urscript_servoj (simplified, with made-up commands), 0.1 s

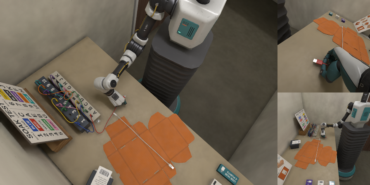R joints 13 10 85 49 -98 -63, 393 -180 829, -24 7 -97, 29 96 0, 0, tips 18 38 106, 19 53 108, 6 44 66, -10 42 59, -21 41 53. Torso joints 458. Base. Camera 819 22 2041, -40 -10 -91, -46 88 11
servoj([0.2301, 0.1744, 1.4858, 0.8623, -1.7070, -1.1038])
rq_move(255)
set_thumb([0.018, 0.038, 0.106])
set_index([0.019, 0.053, 0.108])
set_middle([0.006, 0.044, 0.066])
set_ring([-0.010, 0.042, 0.059])
set_little([-0.021, 0.041, 0.053])
set_torso([0.458])
set_base([0.000, 0.000, 0.0000])

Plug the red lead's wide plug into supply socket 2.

servoj([0.2319, 0.1687, 1.4473, 0.8508, -1.6803, -1.1336])
rq_move(253)
set_thumb([0.018, 0.040, 0.105])
set_index([0.020, 0.051, 0.106])
set_middle([0.006, 0.044, 0.067])
set_little([-0.021, 0.041, 0.054])
set_base([0.000, 0.000, 0.0001])
